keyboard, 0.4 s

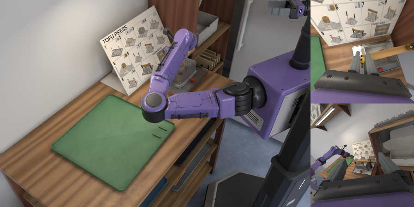R 530 677 1308, -99 7 15, 16 18 97, 94. L 60 871 1183, -30 82 49, 85 0 52, 16. Base. Camera 1055, 0 70 71, 100 0 0

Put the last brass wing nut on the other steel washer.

L> x16
